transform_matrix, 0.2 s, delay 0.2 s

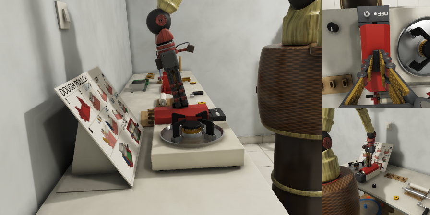R 416 381 132, -20 -8 -98, -43 90 1, 15. Base. Camera 58 1249 371, 43 -86 -27, -90 -43 -7
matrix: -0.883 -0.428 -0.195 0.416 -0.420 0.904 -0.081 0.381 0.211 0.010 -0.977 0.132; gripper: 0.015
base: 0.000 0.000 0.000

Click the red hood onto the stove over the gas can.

matrix: -0.882 -0.427 -0.197 0.414 -0.419 0.904 -0.085 0.380 0.215 0.007 -0.977 0.114; gripper: 0.000
